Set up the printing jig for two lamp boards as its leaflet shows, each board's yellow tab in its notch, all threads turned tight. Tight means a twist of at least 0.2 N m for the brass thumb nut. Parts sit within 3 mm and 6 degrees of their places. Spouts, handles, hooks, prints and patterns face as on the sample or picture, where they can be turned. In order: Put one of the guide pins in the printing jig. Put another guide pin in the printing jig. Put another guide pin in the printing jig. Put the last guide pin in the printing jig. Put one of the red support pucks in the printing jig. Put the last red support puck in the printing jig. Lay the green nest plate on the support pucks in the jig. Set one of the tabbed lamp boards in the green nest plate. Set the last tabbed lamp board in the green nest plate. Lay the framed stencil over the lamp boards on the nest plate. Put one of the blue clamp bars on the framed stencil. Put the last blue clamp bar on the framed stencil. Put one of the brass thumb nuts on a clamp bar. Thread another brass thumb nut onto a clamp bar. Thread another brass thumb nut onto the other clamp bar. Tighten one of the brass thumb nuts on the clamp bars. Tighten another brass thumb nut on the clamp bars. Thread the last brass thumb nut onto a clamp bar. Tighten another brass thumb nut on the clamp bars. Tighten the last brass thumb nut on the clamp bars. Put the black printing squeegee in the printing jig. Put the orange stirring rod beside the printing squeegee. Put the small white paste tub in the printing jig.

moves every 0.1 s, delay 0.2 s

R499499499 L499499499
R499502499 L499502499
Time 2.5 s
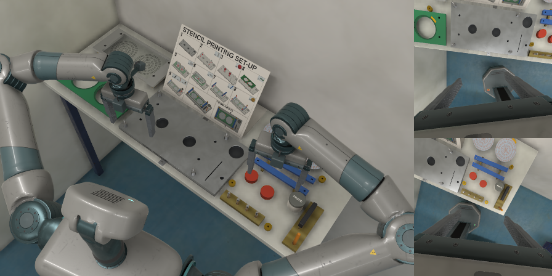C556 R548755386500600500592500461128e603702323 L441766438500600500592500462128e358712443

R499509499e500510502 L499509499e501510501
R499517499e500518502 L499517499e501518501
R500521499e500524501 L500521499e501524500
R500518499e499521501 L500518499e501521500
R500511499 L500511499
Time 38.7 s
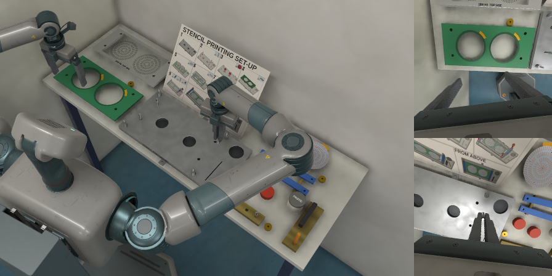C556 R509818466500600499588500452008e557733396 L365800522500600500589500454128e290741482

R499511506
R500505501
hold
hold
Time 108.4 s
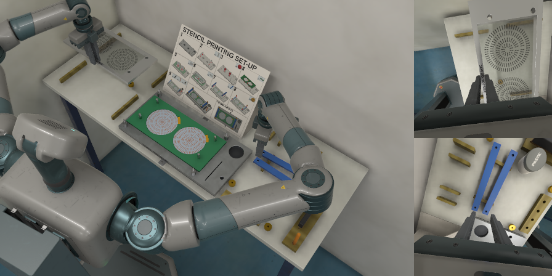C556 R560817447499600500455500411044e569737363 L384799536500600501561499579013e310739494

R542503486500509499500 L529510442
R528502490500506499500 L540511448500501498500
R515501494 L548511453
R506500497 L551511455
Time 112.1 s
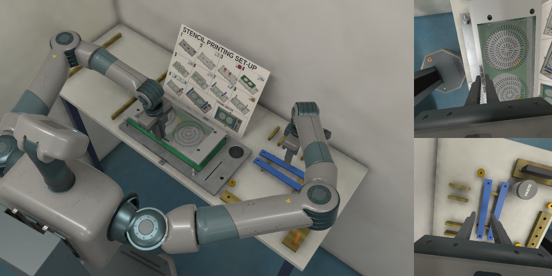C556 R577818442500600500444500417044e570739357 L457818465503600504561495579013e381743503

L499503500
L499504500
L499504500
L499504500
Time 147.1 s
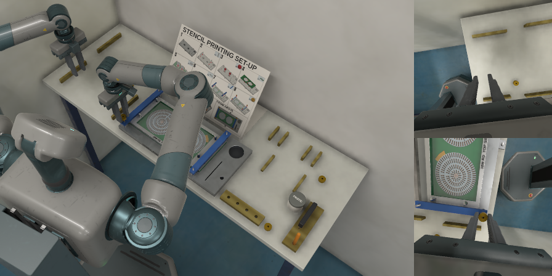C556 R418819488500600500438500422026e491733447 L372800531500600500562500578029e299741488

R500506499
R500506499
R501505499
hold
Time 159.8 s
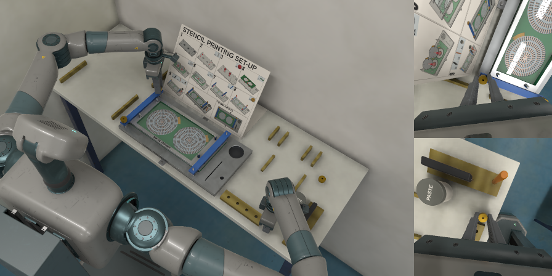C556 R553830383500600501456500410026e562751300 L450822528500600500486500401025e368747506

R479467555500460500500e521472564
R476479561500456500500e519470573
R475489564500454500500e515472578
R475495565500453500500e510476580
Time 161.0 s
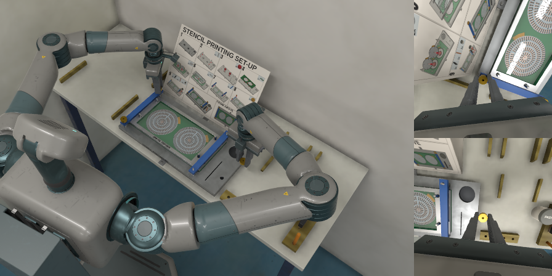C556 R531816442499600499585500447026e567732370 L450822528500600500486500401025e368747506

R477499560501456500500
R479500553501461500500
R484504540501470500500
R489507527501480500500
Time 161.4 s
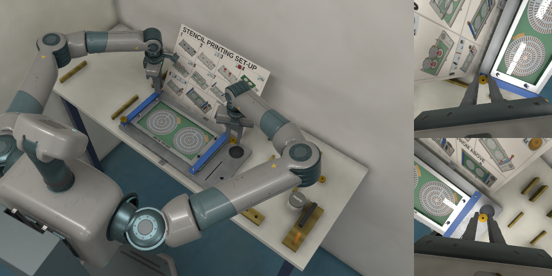C556 R522816466499600499600501502026e560733391 L450822528500600500486500401025e368747506

R494506515501489500500
hold
hold
hold
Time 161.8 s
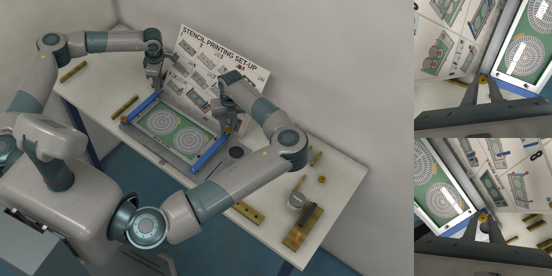C556 R520818473499600499598501520026e556735398 L450822528500600500486500401025e368747506

hold
hold
hold
R500499498
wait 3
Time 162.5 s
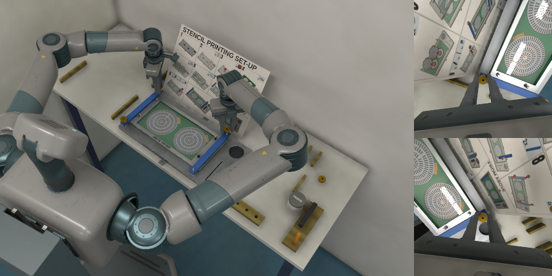C556 R520819473499600500598501521026e556735397 L450822528500600500486500401025e368747506

hold
R499500500
R499501500501500499500
R499503500
R499504499
R499505499
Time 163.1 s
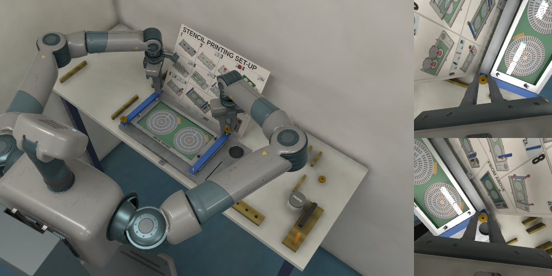C556 R520819473500600500598500521026e556735397 L450822528500600500486500401025e368747506

R499505499
R499506500
R499506500
R499505499
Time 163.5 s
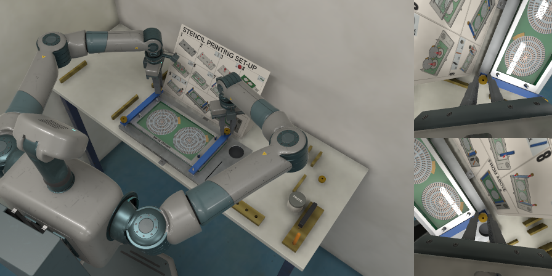C556 R520821473500600500598500521026e556736398 L450822528500600500486500401025e368747506

R499502499
hold
hold
R499501499500522500500e497496504 L499501499500523499500
R499501499500544500500 L499501499500545499500
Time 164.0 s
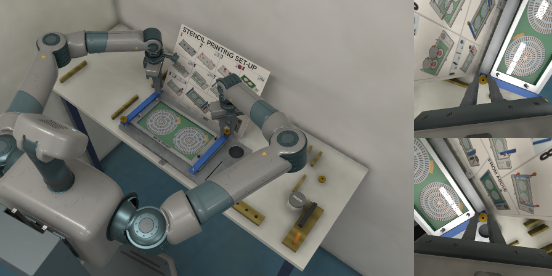C556 R520822473500600500598500520026e556737398 L450822528500600500485500401025e368747506

R499501499500562500500 L499501499500562499500
R499501499500568500500 L499501499500568500500
R499500499500570500500 L499501499500570500500e503502500
R499500499500570500500 L499501499500570500500
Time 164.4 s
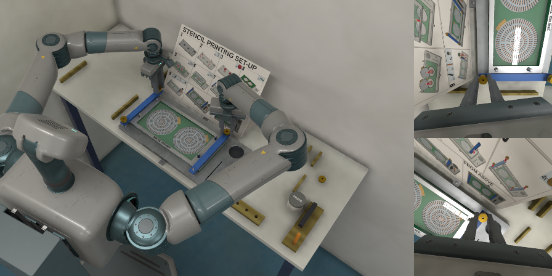C556 R520822473500600500593500464026e556735398 L450822527500600500434500425025e368748506

R499500499500570500500 L499501500500570499500
R499500499500570500500e496497505 L499501500500570499500
R498500499500570500500 L500501500500571500500
R498500499500570500500 L500501500500571500500e504503500
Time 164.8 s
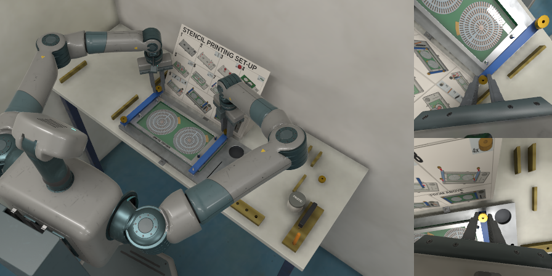C556 R520822473500600500529500404026e556733399 L450822527500600500400500505025e368748506

R498500499500570500500 L500501500500571499500
R498500499500570500500e496494504 L500501500500570499500
R498500499500570500500 L500500499500570499500
R498500499500570500500 L501500499500570499500e505502500
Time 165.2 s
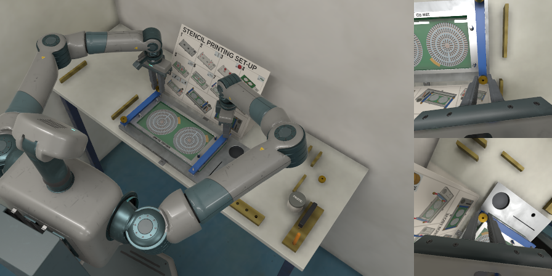C556 R520822473500600500459500409026e555731399 L450822527500600499428500569025e368748506

R498500499500570500500 L501500499500571499500
R498500499500569500500e496493504 L501500499500571500500
R498500500500569500500 L501500499500571500500
R498500500500570500500 L501500499499570500500
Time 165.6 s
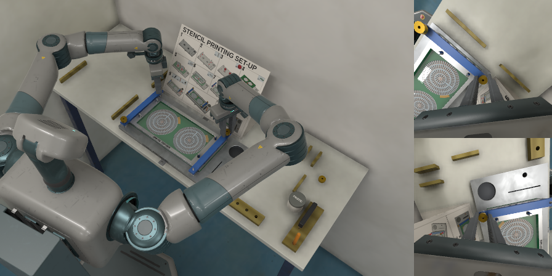C556 R520822473500600500406500466026e554729399 L450822528499600500500500600025e368748506

R499500500501570500500e496493504 L501500498499570500500
R499500500501570500500 L501500498499570500500
R499500500501570500500 L501500498499571500500
R499500500500570500500e494491505 L501500498499571500500
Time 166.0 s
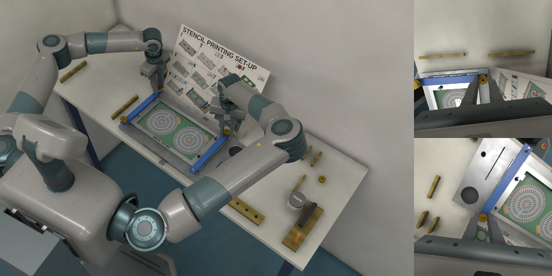C556 R520822473500600500415500553026e553726400 L450822528499600500578500562025e368749506

R499500500500570500500 L500500498499571500500
R499500500500570500500 L500500498499570500500
R499500500500570500500 L500500498500570500500
R499500499500569500500e493489506 L500500498500570500500e503500500
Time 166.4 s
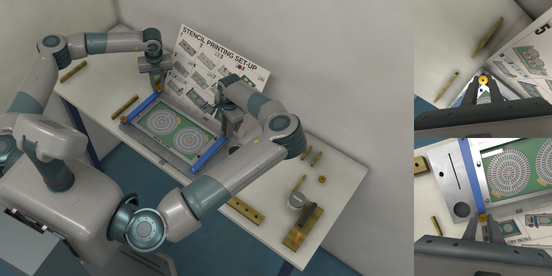C556 R520822473500600500470500595026e552722400 L450822528500600501600500496025e368749506

R499500499500569500500 L500500498500571500500
R499500499500566500510 L500500498500567501510
R499500499500549500500 L499500498500549501500
R500499499500525500500 L499500498500524500500
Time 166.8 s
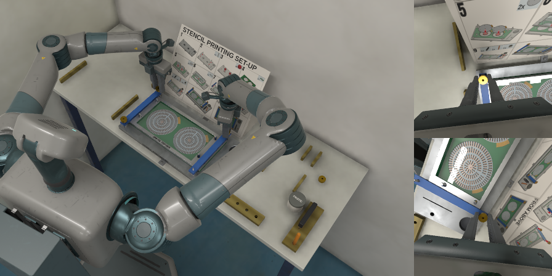C556 R519823473500600500554500584036e550718401 L450822528500600501560500420036e368749506

R500498499500489500500 L499499499500489500500
R499498499500459500500 L499499499500459500500
R499498500500440500500e504512500 L499499499500440500500
R500499499500432500500 L499499499500432500500
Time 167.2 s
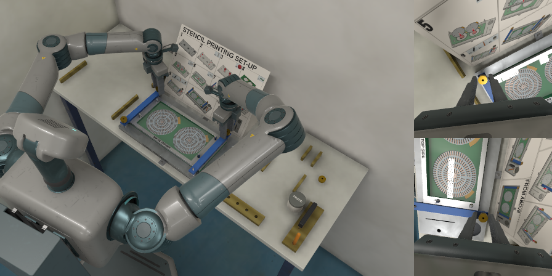C556 R519823473500600500550500586036e550718401 L450823528500600500564501423035e368749506

R500499499501430500500 L499499499500430500500
R499499499501429500500 L499499499500429500500e503499500
R499499499501429500500 L500499499500429500500
R499499499500429500500 L500498499500429500500
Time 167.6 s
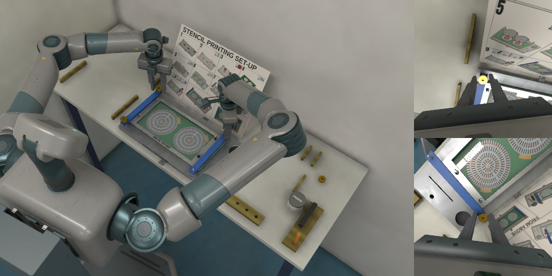C556 R520822473499600500464500593036e552722400 L450823527499600500600501502035e368750506

R500499499500429500500e502511501 L499499499500429500500
R500500499500429500500 L499499499500429500500
R499499499500429500500 L499499499501430500500
R499499499501430500500 L499499499501430500500
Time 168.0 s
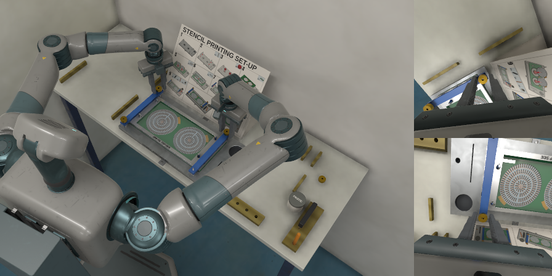C556 R520823473499600500407500537036e553726400 L450823527499600499567501574035e368749506

R499499499500430500500e502510501 L499499499500429500500e502498500
R499499499500429500500 L499499499500429500500
R499499500500429500500 L500499499500429500500
R499499499500429500500e500508503 L500499499500429500500
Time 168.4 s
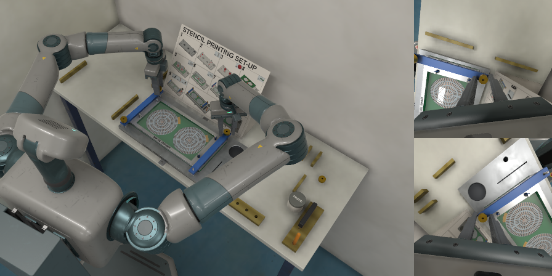C556 R520822473500600500405500468036e554729399 L450823527499600499502501600035e368749506

R500500499500429500500 L500499499501429500500
R500499499500429500500 L499499499501429500500
R500499499500429500500e501508501 L499499499501430500500
R499499499500430500500 L499499499500430499500
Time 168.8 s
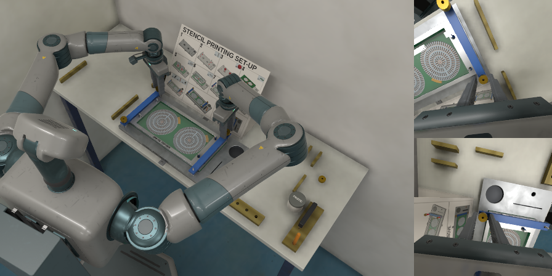C556 R520823473500600499469500405036e555731399 L450823527500600500422500562035e368748506

R499499499500430500500 L500499500500429499500
R499499499500429500500e500507502 L499499500500429500500
R500499499500429500500 L499499499500429500500
R500499500500429500500e500504501 L499499499500429500500e504497500
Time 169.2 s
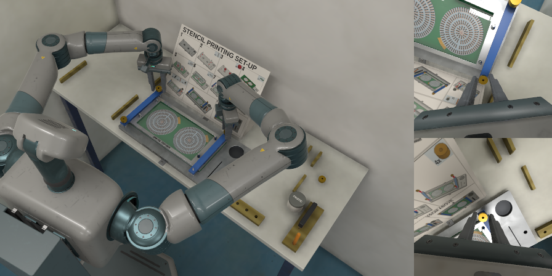C556 R520823473500600500548500412036e556734398 L450823528501600500401501485035e367748506

R499499499500429500500 L499499499500429500500
R499499499500429500500 L500498499500429500500
R499499499500429500500 L499499499500429500500
R499499500500433500500 L499499499500433500500
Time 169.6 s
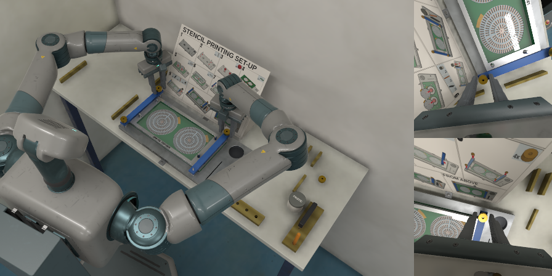C556 R520822473500600500594500465036e556735398 L450823528501600500435501424035e368747506

R499499500500452500500 L499499499500452500500
L499499499500474500500
hold
R500499499500498500483 L499499499500498500483
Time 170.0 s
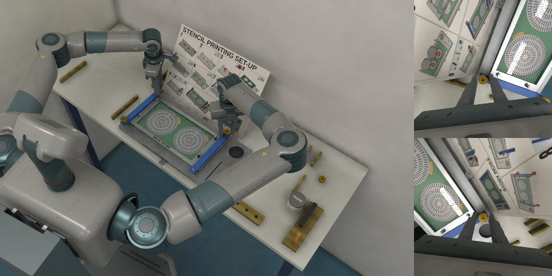C556 R520822473500600500597500526036e556737398 L450823528500600501491501400035e368747506

hold
hold
hold
hold
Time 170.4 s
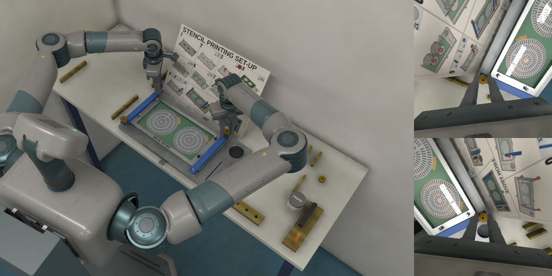C556 R520822473500600500596500527025e557737398 L450823528500600501492501400026e368747506

hold
R499499499500522500500e498495502 L499499499500522500500
R499499499500545499500 L500499499500545500500
R499499499500563499500 L500499499500563500500
R499499499500568500500 L500499499500568500500
R499499499500570500500e498498503 L500499499500570500500
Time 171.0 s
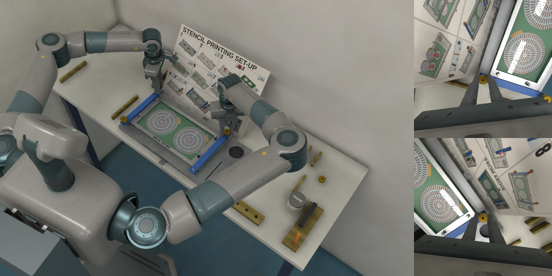C556 R520822473501600500599499488025e556735398 L450823528500600500454500411026e368747506

R499499499500570500500 L500499499500570500500
R499499499500571500500e497496504 L500499499500571500500
R499499499500571500500 L500499499500571500500
R498499499500571500500e497494503 L500499499500571500500
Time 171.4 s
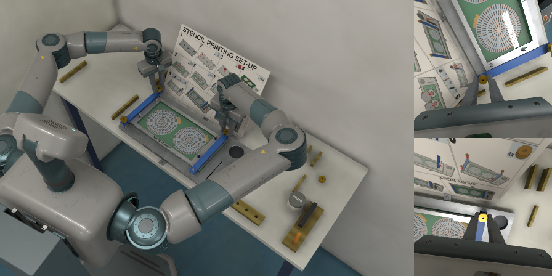C556 R520823473501600500568499426024e556734399 L450823527500600500408500462026e368748506

R498499499500570500500 L500499499500571500500
R498499499500570500500 L500499499500571500500
R498499499500570500500e497494503 L500499499500571500500e505500500
R498499499500571500500 L500499499500570500500
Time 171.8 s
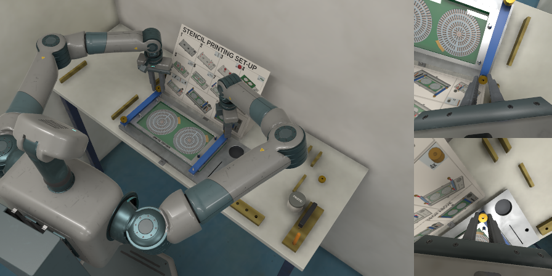C556 R520823473500600499493499400024e555732399 L450823527500600500409500541026e368749506

R498499499500571500500 L500499499500570500500
R498499499500571500500 L500499499500570500500
R499499499500571500500e496493504 L500499499500571500500
R499499499500570500500 L500499499500571500500
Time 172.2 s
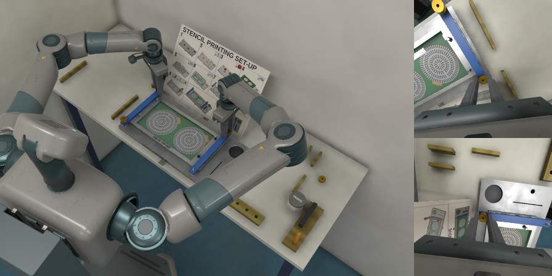C556 R520823473500600499422499437024e555730399 L450823528500600500467500594026e368749506

R499499499500570500500 L500499499500571500500
R499499500500570500500 L500499499499571500500
R499499500500571500500e495492505 L500499498499571500500
R499499500500571500500 L500499498500571500500
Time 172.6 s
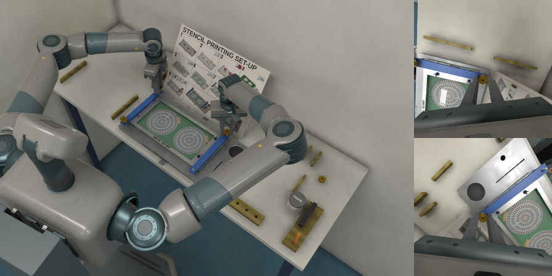C556 R520823473499600500403499523024e554727399 L450823528499600500555500583026e368749506

R499499500500571500500 L500499498500571500500
R499499499500571500500 L500499498499571500500
R499499499500571500500e493490506 L500498498499570500500
R499499499500571500500 L500498498500570500500e504499500
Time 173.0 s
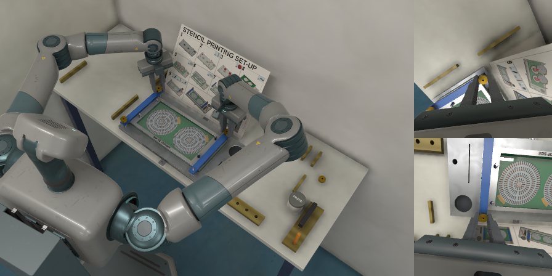C556 R520823473499600500442499581024e553724400 L450823528499600501596500527026e368750506

R499499499499570500500 L500498498500570500500
R499499499500570500500 L500498498500571500500
R499499499500567500512 L500498498500567500510
R499498499500550500500 L500498498500550500500
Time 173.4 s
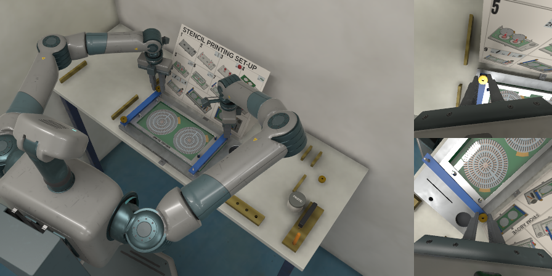C556 R520823473500600501529499596024e550720401 L450823528500600501580500440026e368749506

R500498499499525500500 L499498499500525500500
R500498499500489500500e499502503 L499498500500489500500
R500499499500459500500 L499498500500459500500
R499499499500440500500 L499499499500440500500
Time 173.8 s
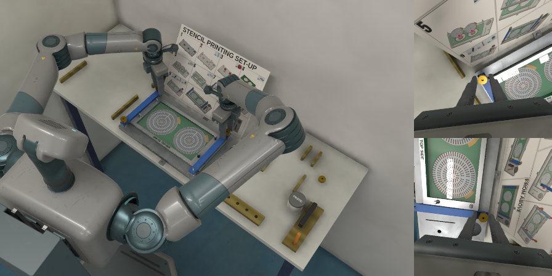C556 R520822473500600500562500579036e549718401 L450822527500600500553500415036e368749506

R499499499500432500500 L499499499500432500500
R499499499500430500500 L500499499500430500500
R500499499500429500500e504513500 L500499499500429500500e505498499
R500499499500429500500 L500499499500429500500
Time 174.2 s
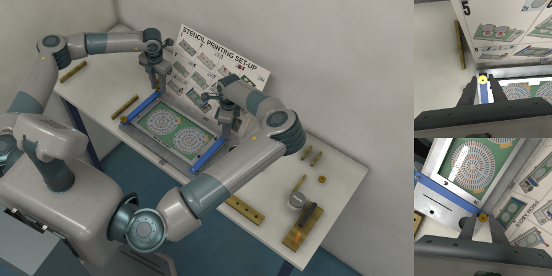C556 R519822473500600500504500600036e551722400 L450822528500600500592500462036e368749506

R500499499500429500500 L499499499500429500500
R499499499500429500500 L499499499500429500500
R499499499500429500500e503511500 L499499499500429500500
R499499499500429500500 L499499499500429500500
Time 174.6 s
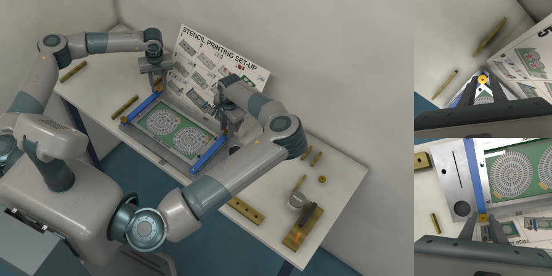C556 R520822473500600500430500571036e553725400 L450822527499600500591501541036e368749506

R499499499500430500500 L499499499500429500500
R499499499500430500500e502510501 L499499499500429500500
R499499499500429500500 L499499499500430500500
R499499499500429500500 L499499499500430500500
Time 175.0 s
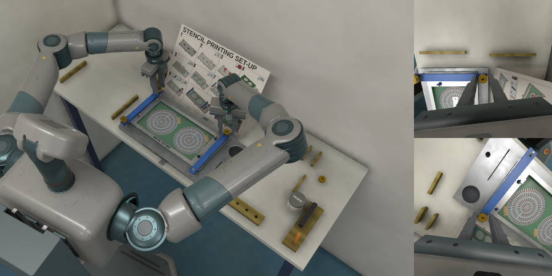C556 R520822473500600499401500488036e554728399 L450822527499600499522501598036e368749506

R499499499500429500500e501508501 L499499499501429500500
R500499499500429500500 L500499499501429500500
R500499500500429500500e500506502 L500499499501429500500e502498500
R500499499500429500500 L499499499500429500500
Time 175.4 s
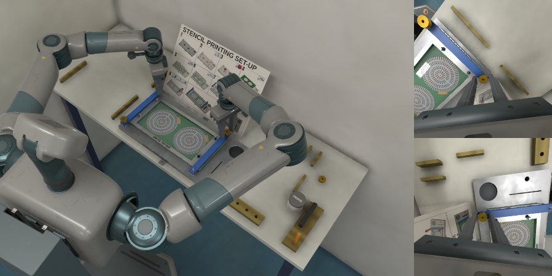C556 R520822473500600500441500419036e555731399 L450822527500600499444500583036e368749506

R499499499500430500500 L499498499500429500500
R499499499500430500500 L499499499500429500500
R499499499500429500500 L500499499500429500500
R500499499500429500500e500507502 L500499499500430500500
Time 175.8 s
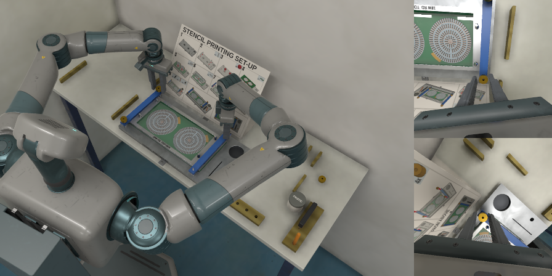C556 R520822473500600500508500400036e556733398 L450822527500600499403500526036e368748506

R500499499500429500500 L499499499500430500500
R499499499500429500500e500505501 L499499499501429500500e503497500
R499499499500429500500 L499499500501429500500
R499499500500429500500 L499499500500429500500
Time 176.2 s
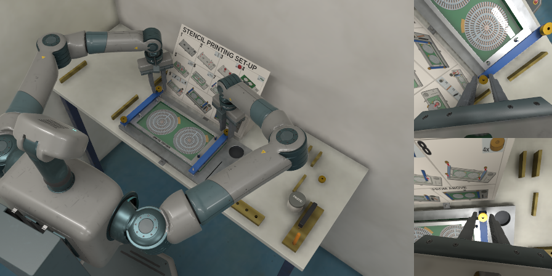C556 R520822473500600500579500438036e556735398 L450822527500600500415500448036e368748506

R499499500500433499500e499505503 L499499499500433500500
R500499500500452499500 L499499499500452500500
R499499499 L499499499500474500500
hold
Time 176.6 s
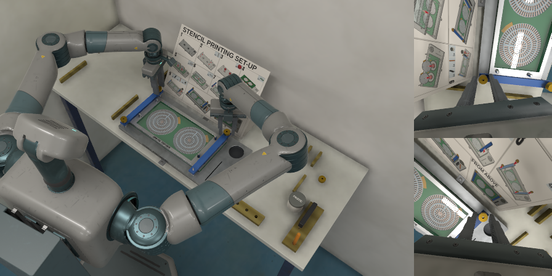C556 R520822473500600500598500519036e556736398 L450822528500600501483501401036e368747506

R499499499500498500482 L499499499500497500483
hold
hold
hold
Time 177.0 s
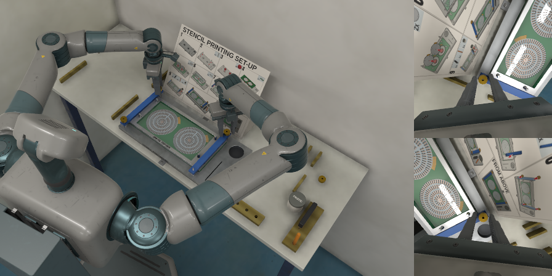C556 R520822473500600500596500527025e556736398 L450822528500600500492501400026e368747506

hold
hold
R499499499500522500500 L499499499500523500500
R499499499500545500500 L500499499500546500500
R499499499500563500500e497496504 L500499499500563500500
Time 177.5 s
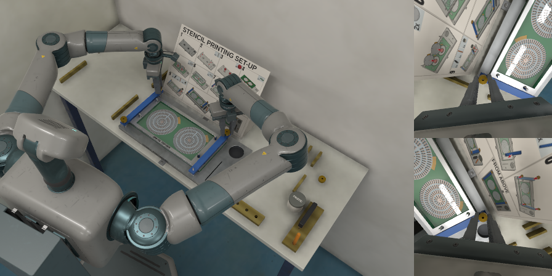C556 R520822473500600500598500522024e556736398 L450822528500600500487500401026e368747506

R499499499500568500500 L500499499500568500500
R499499499500570500500 L500499499500570500500
R499499499500570500500 L500499499500570500500
R499499499500571500500e497496504 L500499499500571500500
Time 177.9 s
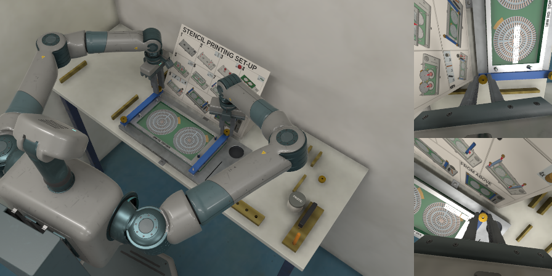C556 R520822473500600500586500450024e556735398 L450822527500600500423500436026e368748506

R499499499500571500500 L500499499500571500500
R499499499500571500500 L500499499500571500500
R499499499500570500500e497495504 L500499499500570500500e504500499
R499499499500570500500 L500499499500570500500
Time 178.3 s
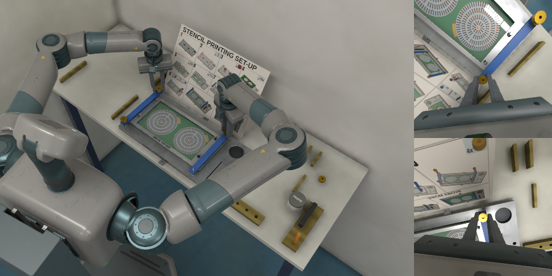C556 R520822473500600500523500403024e556733398 L450822527500600500401500512026e368748506

R499499499500570500500 L501499499500571500500
R499499499500571500500e496493504 L501499499499571500500
R499499499500571500500 L501498499499571500500
R499498499500571500500 L501498499500570499500
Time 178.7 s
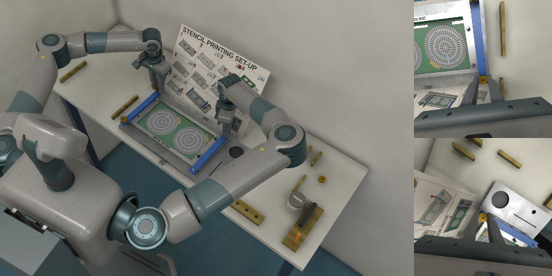C556 R520822473500600500454500411024e555731399 L450822527500600500433500574026e368748506

R499498499500570500500 L501498499500571499500
R499498499500570500500 L501498499499571499500
R499498499500571500500e496492504 L501498499499571499500
R499498499500571500500 L501498498499570500500
